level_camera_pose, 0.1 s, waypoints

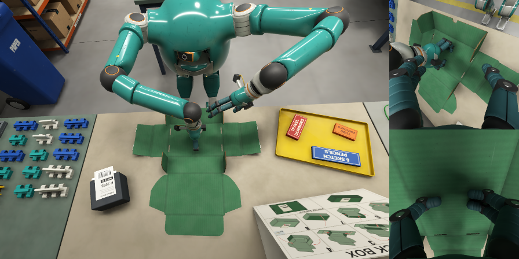R -57 783 348, 0 100 0, 1 0 100, 43, tips 0 -31 129, 12 30 130, -12 30 130. L 61 614 389, -53 84 7, 80 48 35, 111, tips 0 64 146, 12 -64 147, -12 -64 147. Base. Camera 785, -8 89 45, 100 9 0
R486696337500600500501500600043t500500500i500500500m500500500 L515654347447584507580548535111t500500500i500500500m500500500 B500500500

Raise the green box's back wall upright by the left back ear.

R486699337500600500501500600051t500498502i500505505m500506504 L518655341445583512573540556123t500507499i500495500m500495500 B500501500
